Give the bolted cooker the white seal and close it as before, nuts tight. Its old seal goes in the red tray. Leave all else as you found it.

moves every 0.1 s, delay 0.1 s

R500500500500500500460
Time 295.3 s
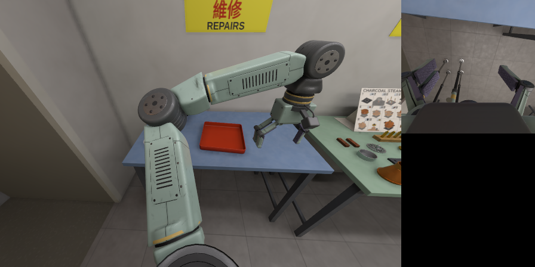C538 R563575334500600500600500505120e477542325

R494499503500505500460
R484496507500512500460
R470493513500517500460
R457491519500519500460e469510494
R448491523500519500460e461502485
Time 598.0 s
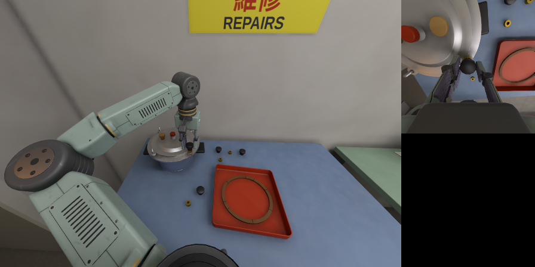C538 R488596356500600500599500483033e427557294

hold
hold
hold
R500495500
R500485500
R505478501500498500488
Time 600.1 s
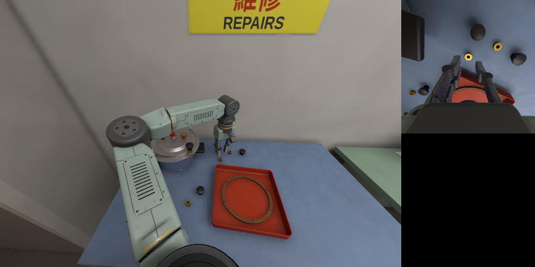C538 R526623372499600500592501538032e453559320

R500515500500494499500
R500509500
R500505500
hold
hold
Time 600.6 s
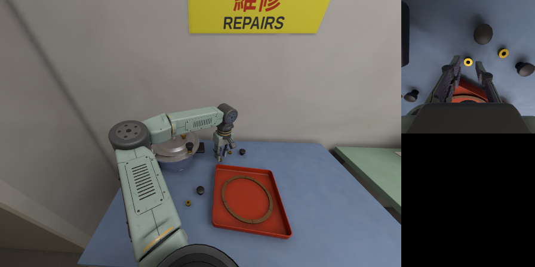C538 R526630372500600500590500544032e452563321

hold
R500508500
R500514500
R500514499
R500509500
hold
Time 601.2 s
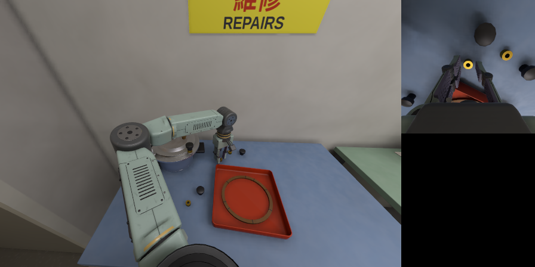C538 R526634372500600500590500544032e452565321

hold
hold
R500500500500500500482
hold
hold
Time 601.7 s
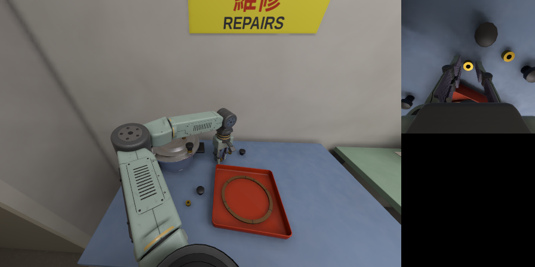C538 R526635372500600500590500544029e452565322

hold
hold
hold
R500500500500500500493
hold
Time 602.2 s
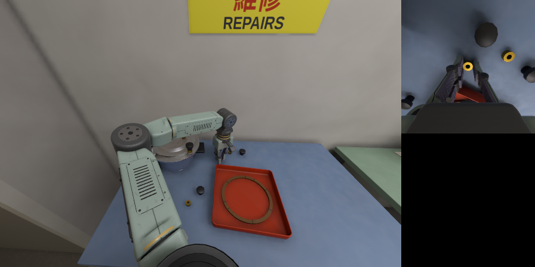C538 R526635372500600500590500544020e452565322

hold
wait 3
R500489499
R500476499500498500500
R500460500500488500500
R499449501500474500500
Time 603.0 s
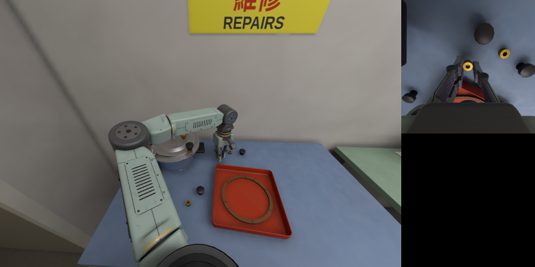C538 R526629372500600500588500547020e452563321

R497439501500461500500
R495433501500452500500e504470491
R488436503500449500500e502474490
R480443506499448500500e499480490
R470455509499447500500e494486489
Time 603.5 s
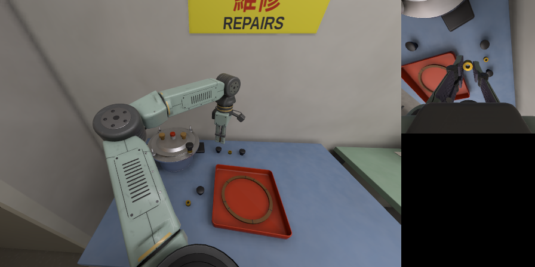C538 R523597373500600501532499595020e453548316

R463473510500448500500e490490488
R452489514500448501500e485490483
R443496516500448501500e482494482
R436499518500447500500e479506486
R435501518500448500500e481507487
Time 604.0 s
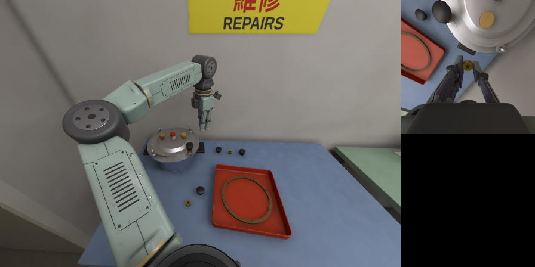C538 R502587378500600500450500586020e447542309

R434502518500448500500e486502488
R433500518500447501500
R434500518500448501500
R434500519500448501500
R442503517501448501500
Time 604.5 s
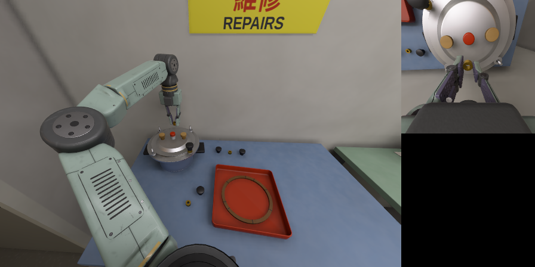C538 R465587388501600499400501502020e441544304

R450506514501448501500
R467510509500453501500
R481511506500459501500
R492510503500475501500
R498507501
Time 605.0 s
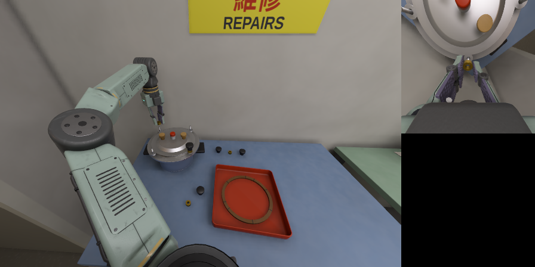C538 R446591394500600500431500428020e441545305

R500505500
R500503500500500500500
R500501500
hold
hold
R500506501
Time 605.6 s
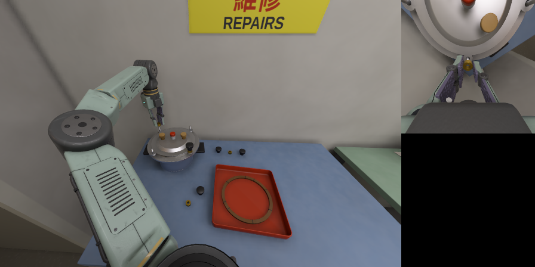C538 R446593394500600500433500426020e440546305

R499511501
R499511501
R499507500
hold
hold
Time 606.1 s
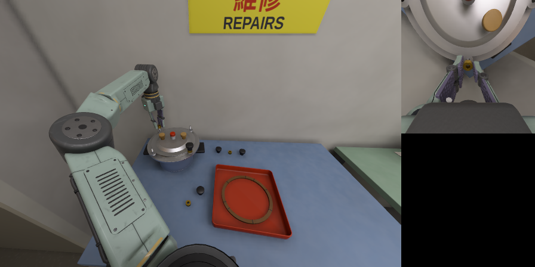C538 R445597394500600500433500426020e439548305

hold
R501507500
R500514500
R500515500
R500509500
hold
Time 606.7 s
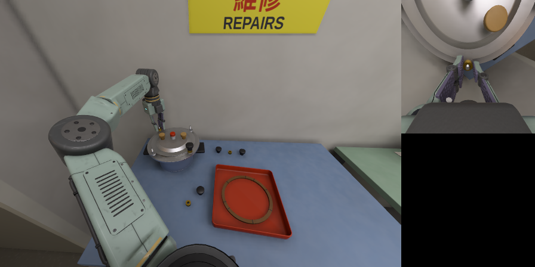C538 R445601394500600500433500426020e438549304

hold
hold
R500501500500500500510
R500501500500500500509
hold
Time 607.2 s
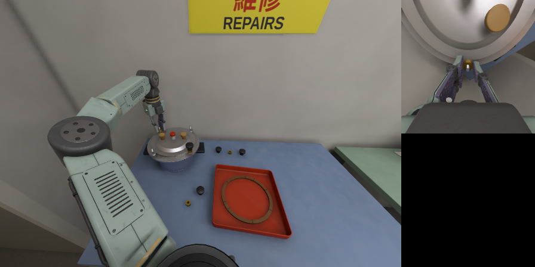C538 R446602394500600500433500426022e438550304

hold
R500494500
R500484500
R505475500500501500517
R513472499500502500500
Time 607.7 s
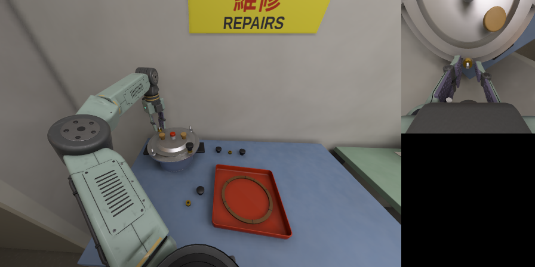C538 R446598394500600500433500426029e438549304

R527476498500503500500
R544484497500504500500
R558491496500505500500
R564497495500505500500e509501510
R568499495500505500500e512504513
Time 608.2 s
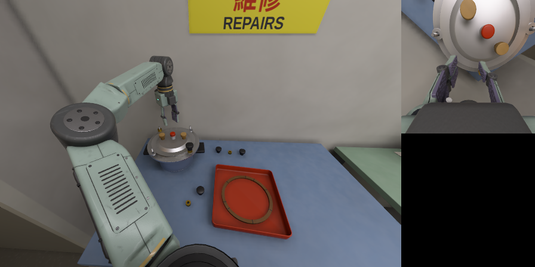C538 R462589393500600500429500430046e443543306

R567501495500504500500
R570500495500505500500
R567500495500505499500
R565501495499505499500
R560503495499504499500e524510521
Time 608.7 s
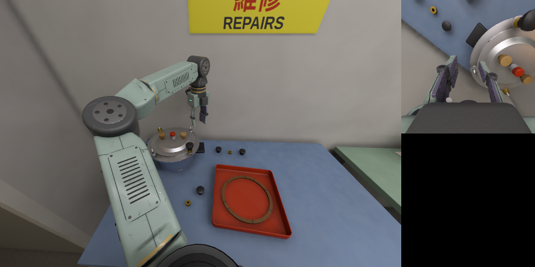C538 R501589390500600500422500437046e453542313

R549511496500504500500e518516519
R541526497500505500500
R530542498500505500500
R522556499500505499500
R513558499500504499500
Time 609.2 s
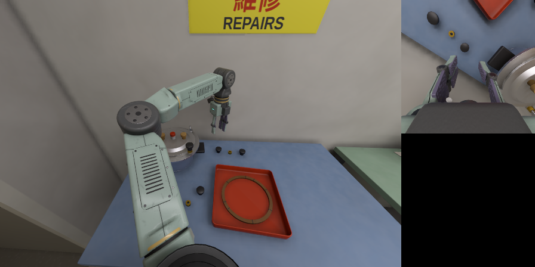C538 R523602388499600500417499444046e462549322

R507555499500504499500
R502542500501504500500
R500527500501504500500
R500516500
R499510500
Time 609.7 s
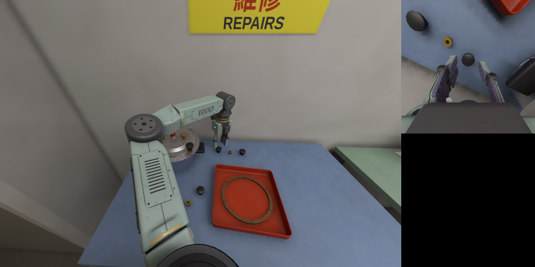C538 R526624388500600500414500450046e461560325

R499505500
R500501500
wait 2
R500507501
R500514501
R500516500
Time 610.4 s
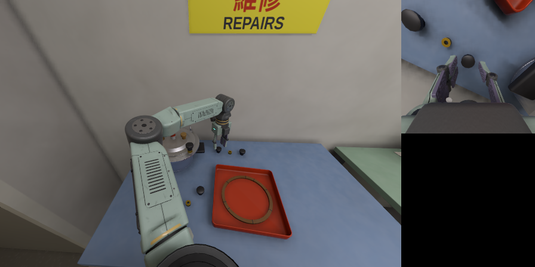C538 R526627388500600501414500450046e461562326

R500513500
R499509500
R500505500
R500502500
hold
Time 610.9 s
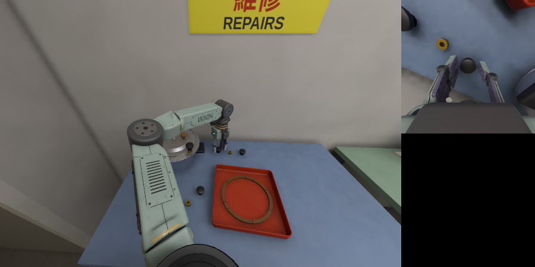C538 R526633388500600500414500450046e460564326

R500500500500500500477
hold
hold
hold
hold
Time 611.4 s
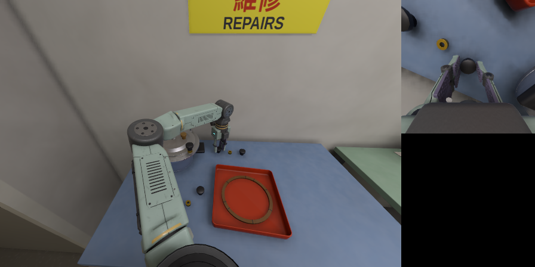C538 R526633388500600500414500450035e460565326

hold
hold
hold
hold
hold
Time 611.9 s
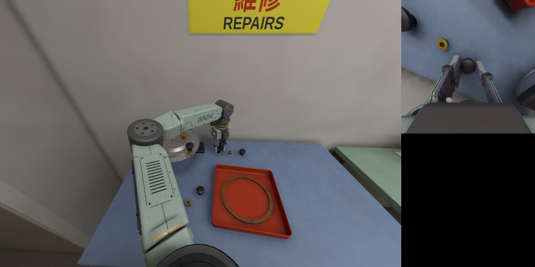C538 R526633388500600500414500450032e460565326

R500489500
R500477500500499500500
R500461500500493500500
R499450500499485500500
R498440501500477500500
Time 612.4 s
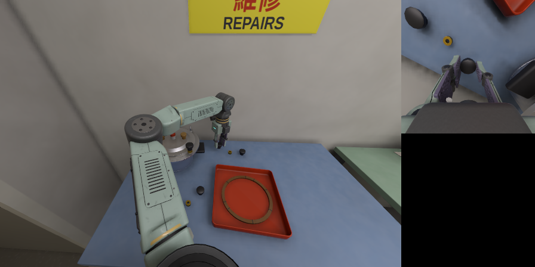C538 R526621388500600500417500444032e461560325

R495435500500471500500
R489435501500468500500
R482440501499468500500
R472454502499468500500e496480488
R464470503500469500500e487495491
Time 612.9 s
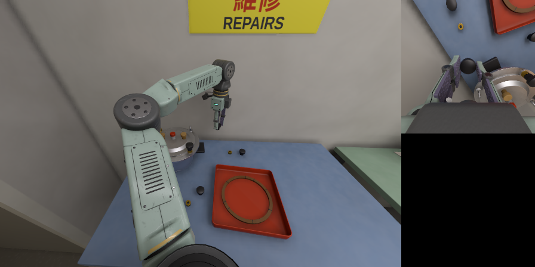C538 R520589389500600500457500410032e463544320

R453485504500469500500e479502490
R444495504500468500500
R436500505500467500500
R435500505500469500500
R433501505499469500500
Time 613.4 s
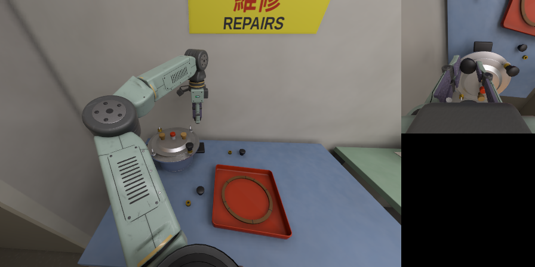C538 R493584391501600500513500401032e453542313

R432500505499468501500
R432500505500468501500
R433501505500468501500
R441504504500468501500
R451507504500469501500
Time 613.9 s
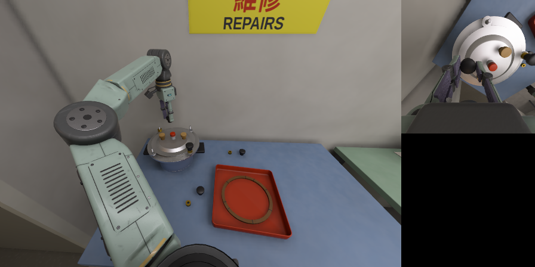C538 R458584393501600500565499424032e444542306

R468509503500472501500
R481510502500476500500
R492510501501485500500
R498507500
R500504500
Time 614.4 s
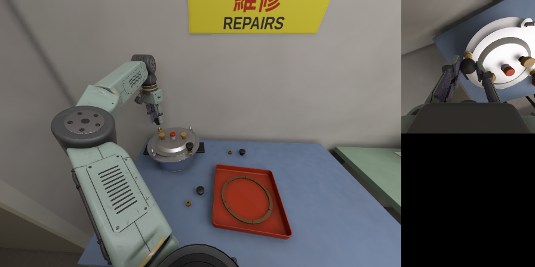C538 R445589394500600500589500455032e442544305

R501503500
hold
hold
hold
R500505500
R500510500
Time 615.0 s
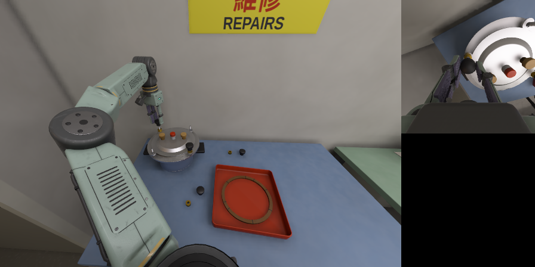C538 R446590394500600500589500455032e441545305

R500513500
R500511499
R501508499
R500505500
R501503500
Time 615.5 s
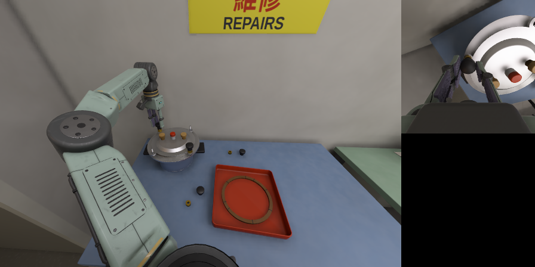C538 R446595394500600501589500455032e440546304

hold
hold
R500502500499523500500
R500501500499546500500
R500501500500557500500
R500501500500557500500
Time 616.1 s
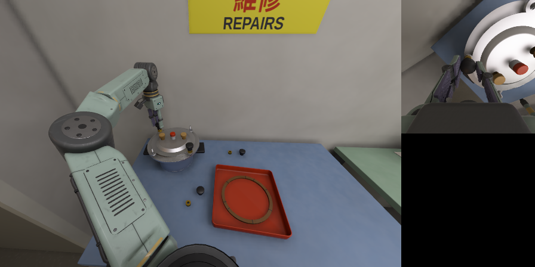C538 R446595394500600500571500430032e439547305

R500501500500559500500
R500501500500558500500
R500501500500559500500
R500501500500558500500
R500501499500558500500
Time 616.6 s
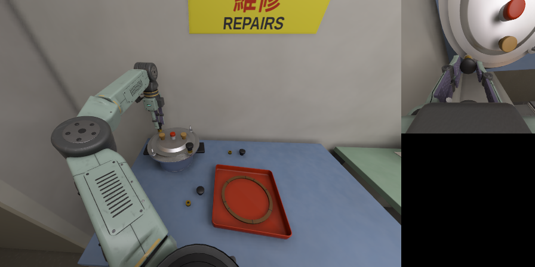C538 R446595394500600500478500402032e438551306

R500501499500557500500
R500501499500557500500
R500501499500558500500
R500501500500558500500
R500501499500558500500
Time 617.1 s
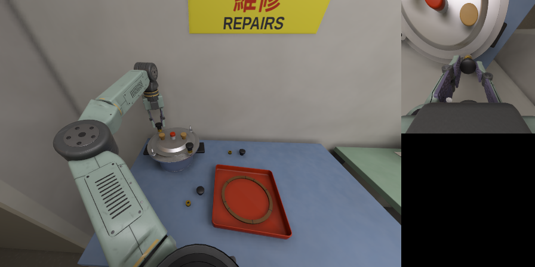C538 R446595394500600500405500469032e438553306

R500501499500558500500
R500501499500557500500
R500501500500558500500
R500501500500557500500
R500501500500557500500
